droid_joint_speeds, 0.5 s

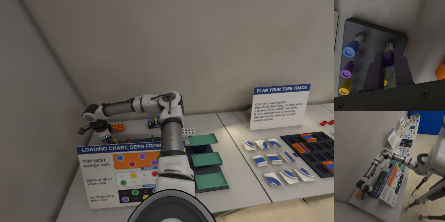R joints 2 96 -102 98 95 -77 142, 603 379 878, -1 1 -100, 74 68 0, 15. Torso joints 667. Base. Camera 253 8 1465, 74 7 -67, 9 -100 0

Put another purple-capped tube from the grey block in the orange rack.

[0.01, 0.09, 0.06, 0.01, 0.09, -0.05, 0.00, 0.90, 0.000, 0.000, 0.000, 0.000]
